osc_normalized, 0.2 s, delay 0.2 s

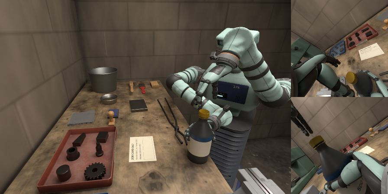R 663 25 97, 90 42 -8, 43 -90 1, 71, tips 17 0 105, 20 85 103, 5 82 106. L 653 20 245, 1 0 -100, -96 28 -1, 76, tips 13 5 105, 20 -84 105, 5 -84 105. Camera 1140 152 455, -72 -57 -40, -62 78 -1

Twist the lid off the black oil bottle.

[0.002, -0.001, -0.002, 0.000, 0.000, 0.000, -0.39, 0.000, 0.000, 0.000, 0.000, 0.000, 0.000, 0.000, 0.000, 0.000, 0.004, 0.002, -0.020, 0.001, -0.001, -0.214, -0.90, 0.000, 0.000, 0.000, 0.000, 0.000, 0.000, 0.000, 0.000, 0.000]
